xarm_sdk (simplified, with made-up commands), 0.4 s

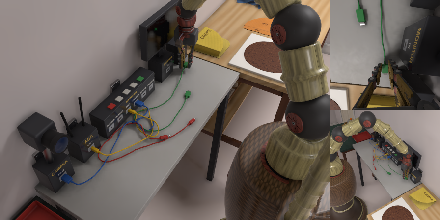R 589 -342 45, 1 -8 -100, 98 18 0, 20. Base. Camera 49 683 910, 38 -60 -71, -85 -53 0
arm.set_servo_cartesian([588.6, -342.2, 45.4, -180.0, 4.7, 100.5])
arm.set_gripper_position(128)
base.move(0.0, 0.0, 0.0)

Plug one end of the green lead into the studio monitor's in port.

arm.set_servo_cartesian([563.3, -316.8, 75.8, -180.0, 4.7, 128.2])
arm.set_gripper_position(0)
